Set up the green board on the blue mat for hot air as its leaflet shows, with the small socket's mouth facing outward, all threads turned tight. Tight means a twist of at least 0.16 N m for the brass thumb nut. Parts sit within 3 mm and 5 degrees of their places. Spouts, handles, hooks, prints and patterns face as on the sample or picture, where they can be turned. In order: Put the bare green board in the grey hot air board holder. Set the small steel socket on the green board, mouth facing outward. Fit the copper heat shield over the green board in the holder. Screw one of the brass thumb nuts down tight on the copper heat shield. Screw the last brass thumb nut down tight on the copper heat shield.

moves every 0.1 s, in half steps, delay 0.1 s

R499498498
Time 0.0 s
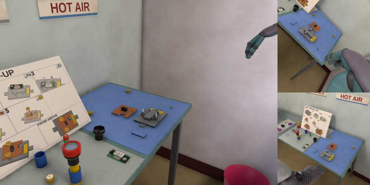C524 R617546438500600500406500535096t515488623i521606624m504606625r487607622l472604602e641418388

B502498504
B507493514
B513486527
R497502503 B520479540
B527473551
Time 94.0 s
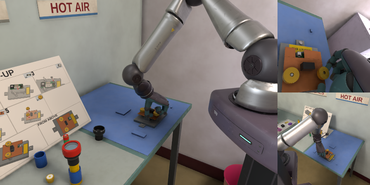C524 R521613440500600499590501543014t518527606i517569608m506544572r490540563l479539556e547493444

R533500525r500500502l500500502
R512500551i500499500m500500501
R488500561i500501500r500500502
R469498554502500499500t501502500
R460498546t506503499
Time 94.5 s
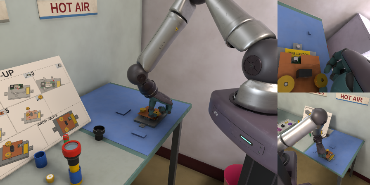C524 R523613444499600499590501544015t512525608i517566607m506544574r490540565l478539559e550491445

R467500515
R471500476
R492500448t499500500l501500501e484504495
R513500437
R535500445
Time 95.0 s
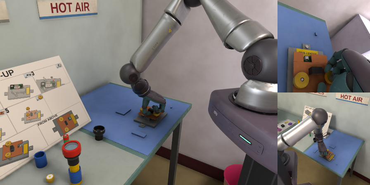C524 R518613444500600500590500543013t518528606i518569608m506544574r490540566l479539559e547493444

R544500454i500495500
R541500489i500494499
R531500524
R510498549i500499500
R488498561i500501500
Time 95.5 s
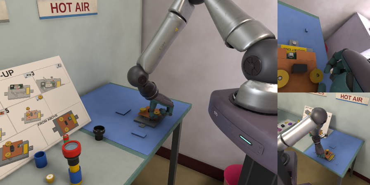C524 R525614440500600500590500543012t517528606i517565607m506544574r490540566l479539560e549491444

R469498554
R460500546t506502499
R467500515t506503497
R472500478t502502499e481512500
R492498448t500501500
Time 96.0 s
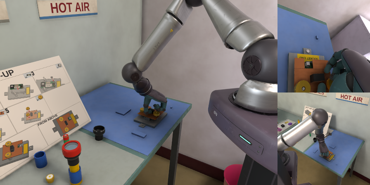C524 R519614448500600500590500543013t518527606i517567608m506544574r490540566l479539560e548493445

R513500437t499500500
R535500445t499499500
R542500455i500495499
R539500490i500494499
R533500523
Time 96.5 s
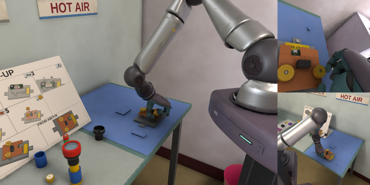C524 R522614438500600500590500543013t517527606i517567608m506544574r490540566l479539560e547492444

R512500549i500499500
R490498560i500501500
R469498554
R460498546t506502499
R467500515t506504498
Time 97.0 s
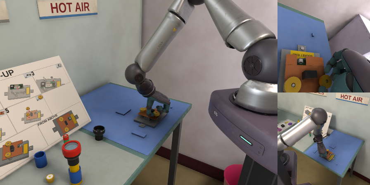C524 R521613446500600500590500544015t516525607i517566608m506544574r490540566l479539560e549492445

R472500478t502502499e480512498
R492500448t499500500e484504495
R513500437e492496494
R533498445
R542500455i500495499
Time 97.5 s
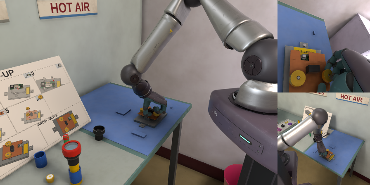C524 R519614444500600500590500543014t518528606i517571609m506544574r490540566l479539560e547493444

R539500490i500494498
R533500523i500498499
R512498549
R490498560
R469498554i500501501
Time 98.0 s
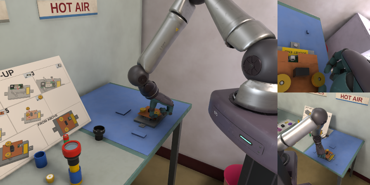C524 R525614442500600499590501543013t514526607i517566607m506544574r490540566l479539560e550491444

R458500547t506502500
R466500517t506504498
R472500478
R492498448t500500499e484504495
R513500437t499500500
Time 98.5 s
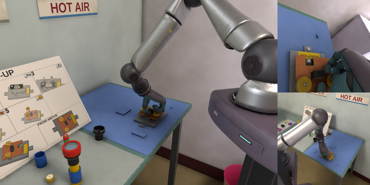C524 R518614446500600500590500543012t519528606i517567608m506544574r490540566l479539560e547493445

R530500450
R537500465i499495498
R527500485i500494498
R518500496
Ri500499500
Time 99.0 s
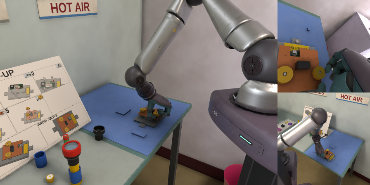C524 R523614439500600500590500543012t517528606i517566607m506544574r490540566l479539560e547492444

hold
Ri500501500
Rt500499500
R508498504
R518498515
R514498531
R499498549
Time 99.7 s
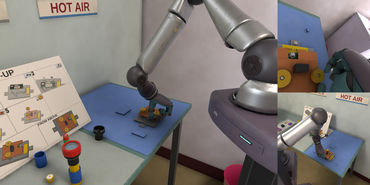C524 R524614440500600500590500543013t517527606i517567607m506544574r490540566l479539560e548492444

R480498555
R465498553
R464500533t507504498
R468500493
R481498460t500501500e480508496
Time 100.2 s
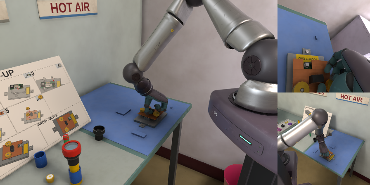C524 R519614448500600500590500543012t518528606i517567607m506544574r490540566l479539560e549493445

R502498441
R525500440
R540500447
R541500470i500494499
R538500507
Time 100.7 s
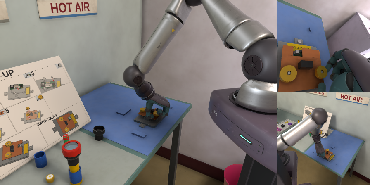C524 R522614439500600500590500543013t518528606i517568608m506544574r490540566l479539560e547493444

R523500539i500499500
R500498559
R477498558
R462498552
R462500533t507503498
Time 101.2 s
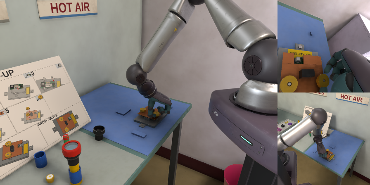C524 R523614444499600499590501544015t511525608i517566608m506544574r490540566l479539560e549492444

R469502495t504503498e484516501
R481500460t501501499
R504498440t499500500
R525498440
R540500447
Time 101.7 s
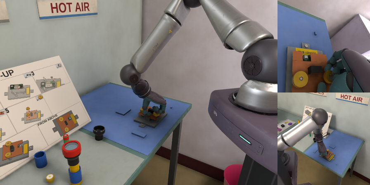C524 R519614444500600500590500543014t518528606i517571609m506544574r490540566l479539560e546494444

R541500472i500494499
R538500509
R522500537i500499500
R499498557
R477498558i500501500
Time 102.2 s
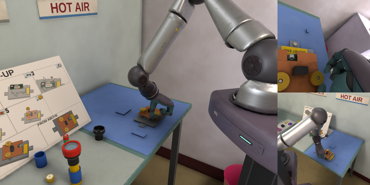C524 R525614441500600499590500543013t516527606i517566608m506544574r490540566l479539560e549491444

R460498553e497518509
R461500536t508502499
R470502497t505503498
R483500461t501501500
R501498439t499500500
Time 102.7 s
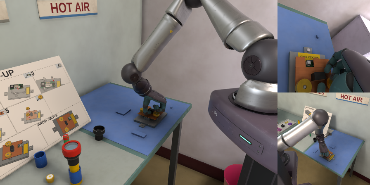C524 R519614448500600500590500543012t518528606i517567608m506544574r490540566l479539560e548494445

R524498438
R540500447i500497499
R541500472i500493498
R538500509
R523500539i500499500
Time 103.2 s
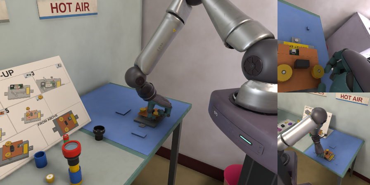C524 R522614438500600500590500543012t518528606i517567608m506544574r490540566l479539560e547492444

R500498559i500501500
R477498558
R462498552e497518509
R460500534t508503498
R470502497t506503498
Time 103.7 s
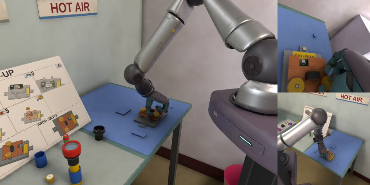C524 R521614447500600500590500543014t516526607i517567607m506544574r490540566l479539560e549492445

R481500462t501501500
R502498441t499500500
R525498440
R542500447
R546500466i499494499
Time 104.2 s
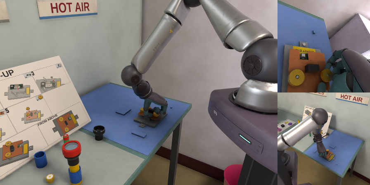C524 R519614443500600500590500543014t518528606i518571608m506544574r490540566l479539560e546493444

R537500505i500495499
R521500539i500499500
R500500559
R480498555
R465498543e498514507
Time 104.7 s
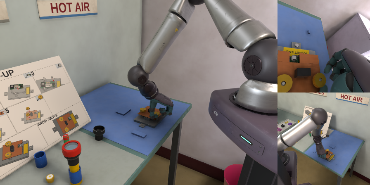C524 R524614443500600499590500544013t511527606i517566608m506544574r490540566l479539560e549492444

R464500533t509501500
Rt512502499
hold
R497498499t501500500
Rt498500500
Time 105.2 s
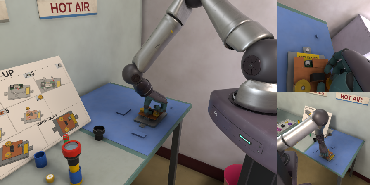C524 R520614448500600500590500543012t520528606i517566608m506544574r490540566l479539560e548494445

hold
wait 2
R503498497t500498500i500502500
R504498494500496500500
R506498487500480500500
R509498482500462500500
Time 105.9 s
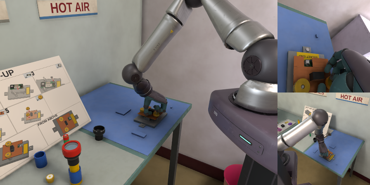C524 R519614447500600500590500543014t518527606i517567608m506544574r490540566l479539560e548494445

R510498480500440500500
R510498480500424500500
R508498485501414502500e505470484
R506498487501412502500e511474488
R504498492500426500500t499500500
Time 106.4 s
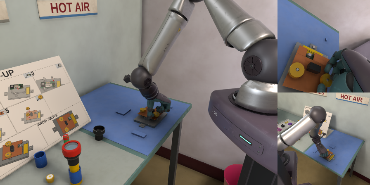C524 R521614444500600500566500576015t518526606i517568608m506544574r490540566l479539560e548489442

R503498495500444500500
R501498497500468500500
hold
hold
hold
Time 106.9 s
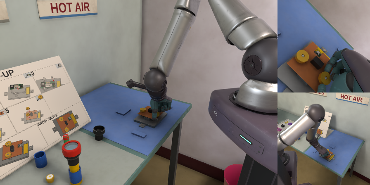C524 R521614444500600500534500594015t517526606i517568608m506544574r490540566l479539560e550486441

hold
Rt500505500i500495500
hold
Rt500501500i500495500
Rt500501499i500498499
Rt501506497i501494497m500500498r500501498l500500498
Rt501511495i502490494m500500497r500500497
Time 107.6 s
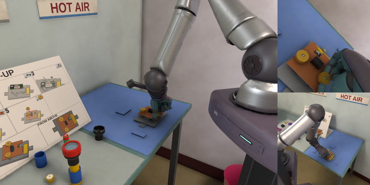C524 R521614444500600500533500594012t517527606i517565608m506544574r490540566l479539560e550486441

Rt501511496i502490495m500500497r500500497l501500497
Rt501512496i502489495m500500497r500500497
Rm500500497r500500497l501500497
R502498499500512500500m500500497r500500497
R502500499500526500500m500500497r500500497l500500498
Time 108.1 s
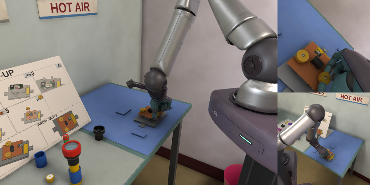C524 R521614444500600500534500594009t518529606i518564607m506544569r490540561l479539555e550486441

R502500499500542500500m500500497r500501497l500500498
R500500500500554500500e492518509
R499498498500562500500m500500497r500501498l500501498
R501500497500566500500
R501500497500566500500
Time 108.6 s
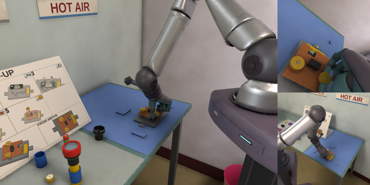C524 R521614444500600500562500578009t515530606i518563607m506544564r491541558l479540552e548488442

R501498497500564500500t504511495m500501499r499501499l500501499
R501498497500554500500
R501500497500542500500e504516511
R502498499500530500500r500502499l500501500
R500498500500526500500
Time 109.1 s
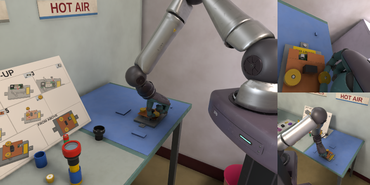C524 R521614443500600500587500550008t514530606i518563607m506545563r490542556l478541551e547491444

R502500499500524500500
R502498499500498500500
hold
hold
Rt506511495i501491497
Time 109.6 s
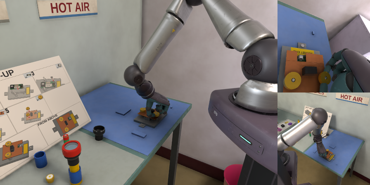C524 R521614443500600500589500545008t514530606i518563607m506545563r490543556l478542551e548492444

hold
Rt505509496i501492497
R502500499500500500500t502503499i501497499
R502500499500498500500t500499500i500501500
R502500499500490500500t500497501i500503500
R502500499500482500500t500496501
R502498499500480500500t500497500i500502499
